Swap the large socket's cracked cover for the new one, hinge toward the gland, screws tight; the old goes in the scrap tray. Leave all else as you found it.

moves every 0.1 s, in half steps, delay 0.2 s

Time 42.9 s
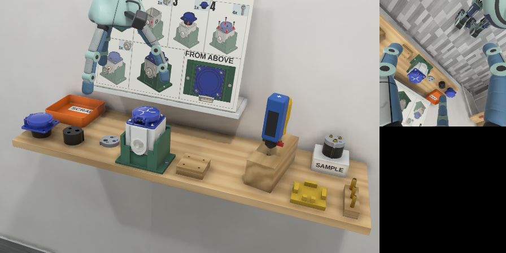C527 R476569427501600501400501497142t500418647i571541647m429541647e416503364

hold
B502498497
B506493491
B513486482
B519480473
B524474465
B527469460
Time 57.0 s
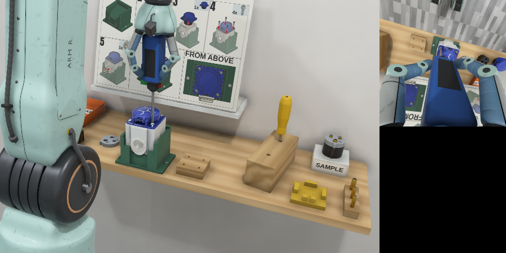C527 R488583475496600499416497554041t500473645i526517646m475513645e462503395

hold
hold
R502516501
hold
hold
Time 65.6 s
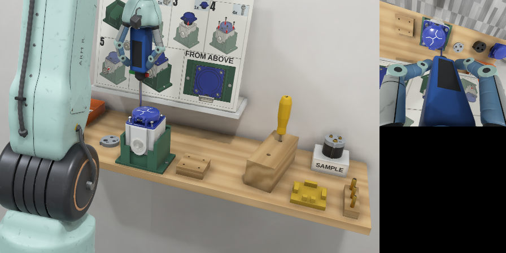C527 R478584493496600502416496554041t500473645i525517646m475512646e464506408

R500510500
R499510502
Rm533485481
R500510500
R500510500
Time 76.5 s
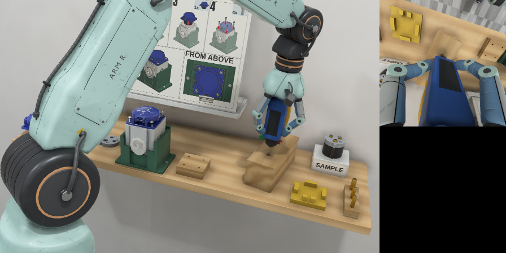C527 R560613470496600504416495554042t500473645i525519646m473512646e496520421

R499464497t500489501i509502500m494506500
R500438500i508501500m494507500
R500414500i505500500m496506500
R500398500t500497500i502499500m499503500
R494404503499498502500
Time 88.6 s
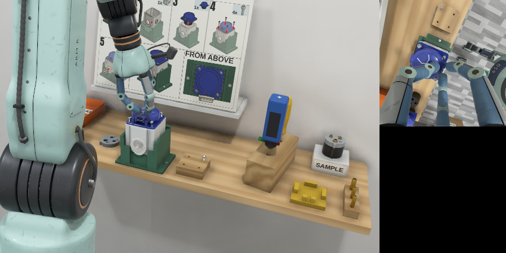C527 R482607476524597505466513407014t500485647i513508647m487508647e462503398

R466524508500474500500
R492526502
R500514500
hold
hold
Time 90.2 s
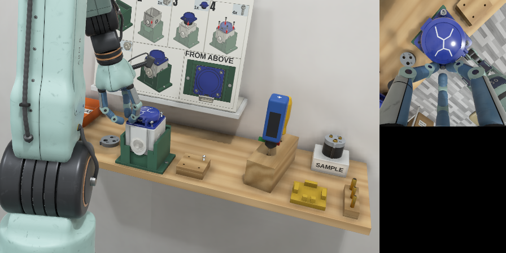C527 R472615478521597511497512401014t500485647i513508647m487508647e462504401

Rt500502499i497498499m503498499
hold
Rt500503499i496498498m502499499
Rm502499499
hold
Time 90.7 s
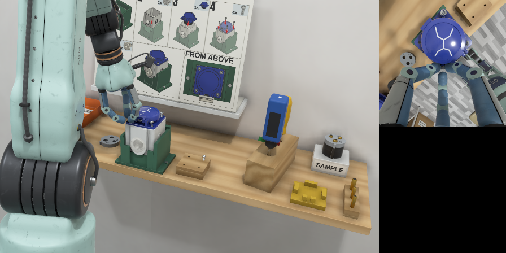C527 R472615478521597511497512401009t500487646i511507647m490506646e462504401

Rt500502499i498497499
hold
hold
R500492500
R500480500
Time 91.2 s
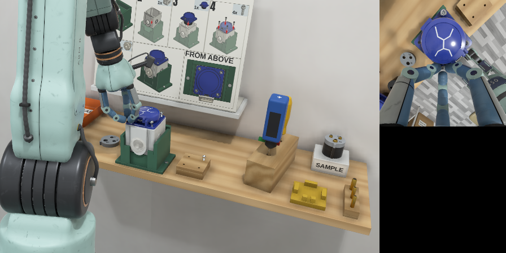C527 R472615478521597511497512401007t500488646i510507647m492505645e462504401

R502462501500504500500
R508452502500512500500
R520464505500538500500
R530484508500564500500
R536496509501576498500
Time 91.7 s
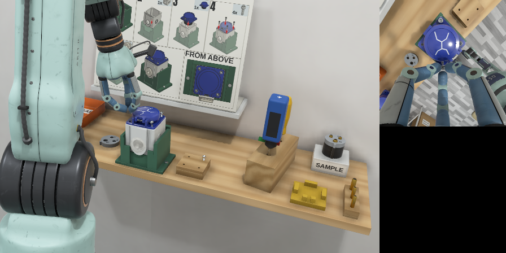C527 R473607479522597509489512401007t500488646i510507647m492505645e462503398

R539498508501580498500
R537498507501580498500
R535498506500580500500
R535500508500580500500
R533500507500578500500
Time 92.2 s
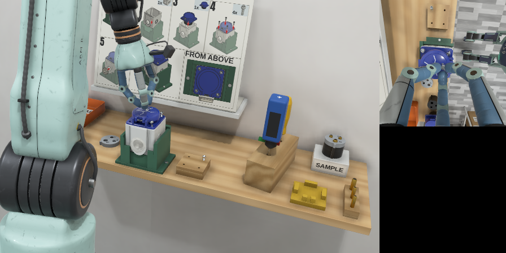C527 R483606480523597494427513433007t500488646i510507647m492505645e463505406

R532500504501578498500
R532502504501578498500
R534508505500578500500
R537514507500578500500
R546530508500574500500
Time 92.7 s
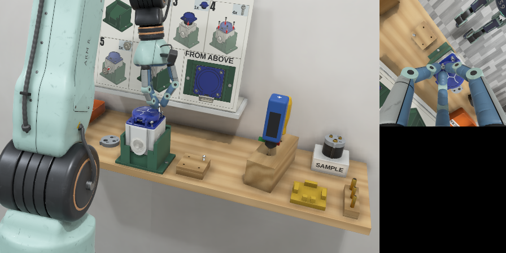C527 R491606481512597481401512500007t500488646i510507647m492505645e466509415

R555546508500570500500
R561566509500558500500
R564580509503550499500
R555582508503538499500
R544576507501530498500
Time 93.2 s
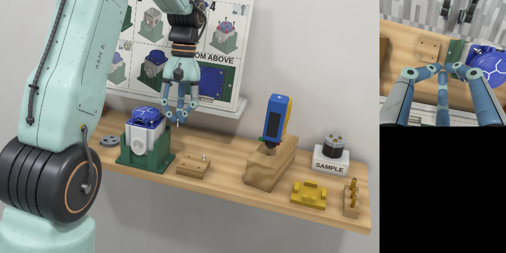C527 R505618484497597477420512559007t500488646i510507647m492505645e474515427

R525562505501518498500
R509544500
R501524498
hold
hold
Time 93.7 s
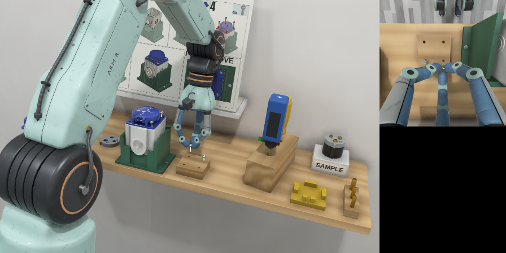C527 R513635485494598479433511573007t500488646i510507647m492505645e483524436

hold
R497502498
R496506495
R497508498
R498508499
R500508500
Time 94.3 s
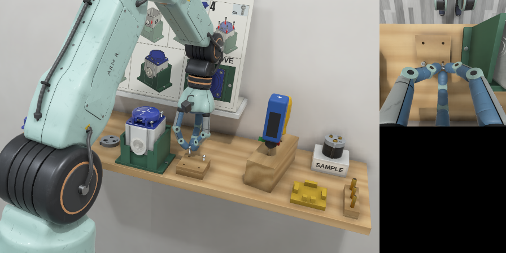C527 R512636484494598479432511573007t500488646i510507647m492505645e483524436

R500506500
R500506500
R500506500
R500504500
hold
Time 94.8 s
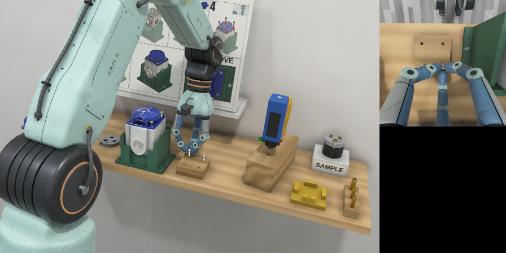C527 R512638484494598479432511573007t500488646i510507647m492505645e483524436

hold
R500502500
R500506500
hold
hold
hold
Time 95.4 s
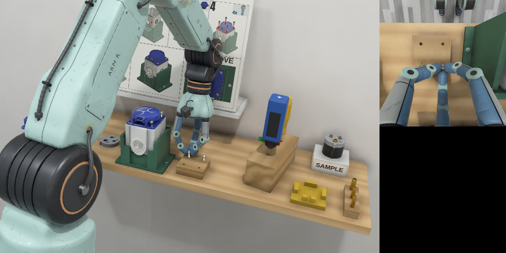C527 R512639484494598479432511573007t500488646i510507647m492505645e483525437

Rt500501500i499498499
Rt500501500i499500500
Rt500498500i502501500m498501500
Rt500496500i504502500m496502500
Rt500493500i507503500m493504501
Rt500494500
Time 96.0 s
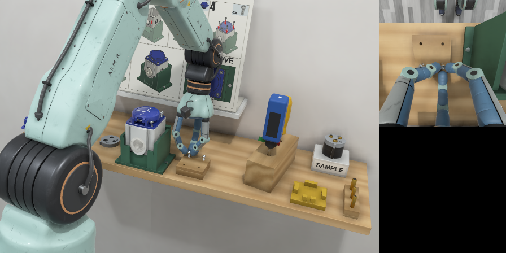C527 R512639484494598479432511573008t500487647i511508647m491505645e483525437

Ri503501500m495503501
Rt500499500i501500500
hold
R500496500
R500492500
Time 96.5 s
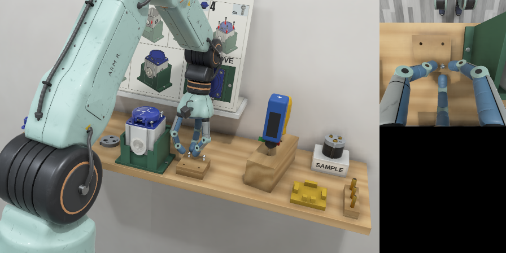C527 R512639484494598479432511573022t500480647i517510647m484509646e483525437

R500486500
R500478500
R500470500499500502500
R496456500499504502500t500502499i498498499m501499499
R488436498500510500500t500503499i497498498m502499499
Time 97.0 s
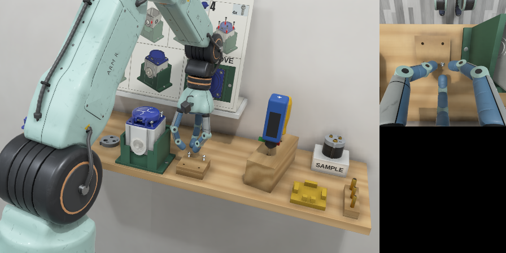C527 R512635484494598479432511573022t500481647i517510647m484509646e483524436

R479420497500516500500t500501499i498499499m501500500
R471412498499522502500t500501500i498499500m501499500
R471422502499534502500i499499500
R474444509499554502500t500501500
R477466512496568502500i499499500m501500500
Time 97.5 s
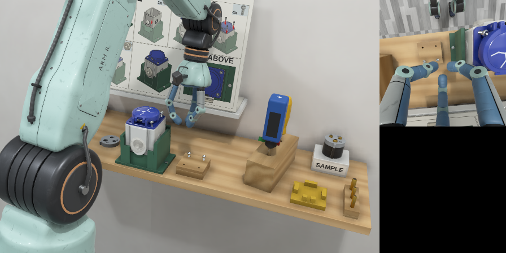C527 R507616484490598481444511582018t500482646i514508646m485509646e478517428

R476476514496574502500i499500500
R467480518498568503500t500501500i499500500m501500500
R454482520499556502500
R456494516499538502500i499499500
R476516509
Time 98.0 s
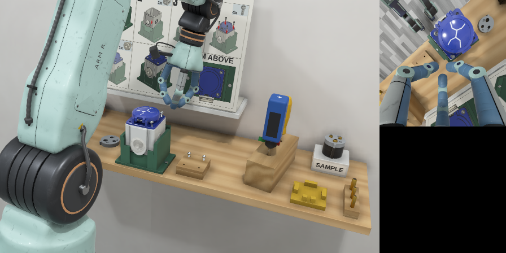C527 R499607488479597489500512599016t500484646i513508646m486508646e476514424

R494522503t500501500i499499500m501499500
R502512501500500500500t500501501i501501501m500500501
Rt500501500i499500500m501499500
Rt500499501i501501501m499501501
Rt500499500m500500501
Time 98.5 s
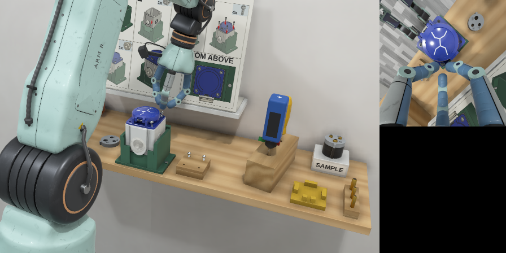C527 R494610490477597491512512599014t500485646i513507646m486508646e475514424

R500508500
R500522500
R500528500t500501500
R501526498
R500518500
R500508500
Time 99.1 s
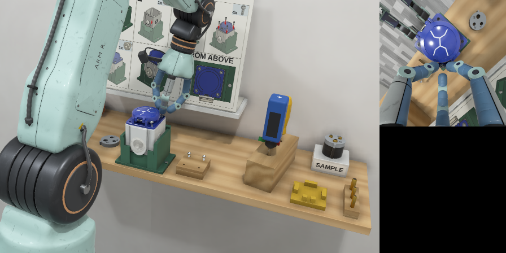C527 R494613490477597491512512599015t500484647i513508647m486508647e475515425

hold
Ri499499500m502499499
Rt500502499i497498498m504498498
hold
hold
Ri499499500
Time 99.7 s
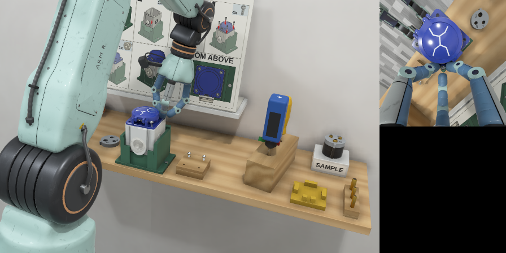C527 R494616490477597491512512599013t500485646i512507647m488507646e476515426

hold
hold
hold
R500492500
R500480500
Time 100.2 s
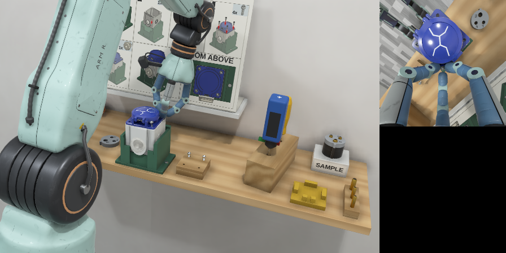C527 R494616490477597491512512599009t500486646i511507646m490506645e476515426

R501462498500502500500
R503452495500510500500
R509464489500536500500i499499499
R514484480498564499500
R517496475497576501500
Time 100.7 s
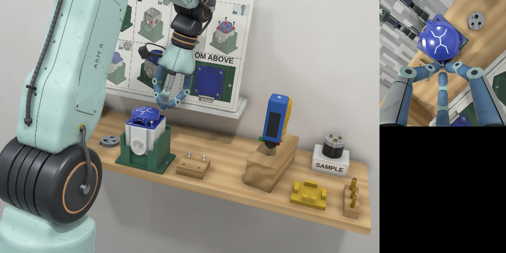C527 R495609489477597492515512598009t500486646i511507646m490506645e474513423

R515504474500576500500
R515512474498578499500
R514520476498578499500
R514528476498578499500
R517534475498576499500
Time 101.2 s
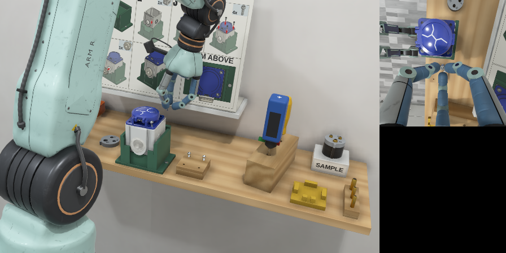C527 R499608483477597507572513568009t500486646i510507645m490506645e472509413

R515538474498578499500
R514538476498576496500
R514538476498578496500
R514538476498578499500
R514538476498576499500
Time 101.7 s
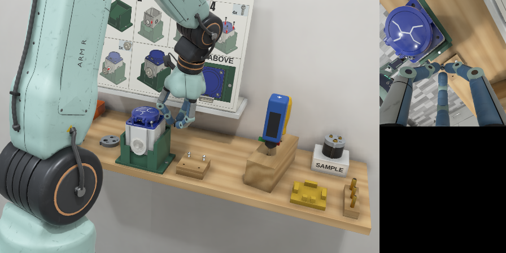C527 R503617477487597519599513502009t500486646i510507645m490506645e469506407

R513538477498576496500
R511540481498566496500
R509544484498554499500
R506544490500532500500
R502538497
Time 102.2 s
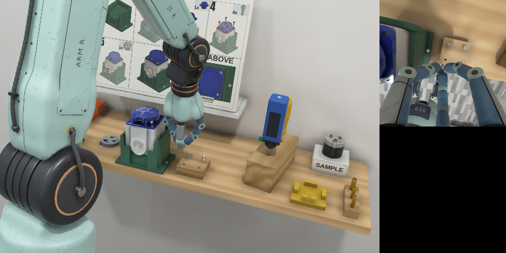C527 R507628471503598522577511438009t500486646i510506645m490506645e469506407

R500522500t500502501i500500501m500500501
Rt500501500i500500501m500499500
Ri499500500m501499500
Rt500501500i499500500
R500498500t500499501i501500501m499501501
